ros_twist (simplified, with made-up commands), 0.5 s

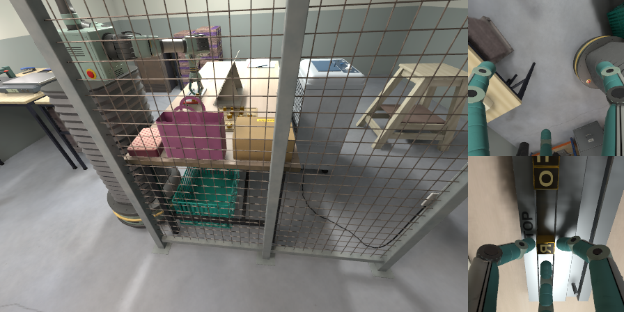R 473 -368 38, 0 1 -100, 45 89 0, 35, tips 0 -26 146, 22 13 147, -22 13 146. L 468 413 270, 0 0 -100, 0 -100 0, 142, tips 0 82 147, 71 -41 147, -71 -41 147. Base. Camera -905 -906 579, 76 16 -63, 17 -98 -5

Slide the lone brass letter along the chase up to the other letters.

right_twist: {linear: {x: -0.001, y: 0.000, z: -0.004}, angular: {x: 0.00, y: 0.00, z: 0.00}}
right_gripper: {position: 0.018}
right_thumb: {thumb_x: 0.000, thumb_y: 0.021, thumb_z: 0.000}
right_index: {index_x: -0.021, index_y: -0.012, index_z: 0.000}
right_middle: {middle_x: 0.018, middle_y: -0.012, middle_z: 0.000}
left_twist: {linear: {x: 0.000, y: 0.000, z: 0.000}, angular: {x: 0.00, y: 0.00, z: 0.00}}
left_gripper: {position: 0.142}
left_thumb: {thumb_x: 0.000, thumb_y: 0.000, thumb_z: 0.000}
left_index: {index_x: 0.000, index_y: 0.000, index_z: 0.000}
left_middle: {middle_x: 0.000, middle_y: 0.000, middle_z: 0.000}
cmd_vel: {linear: {x: 0.000, y: 0.000}, angular: {z: 0.000}}
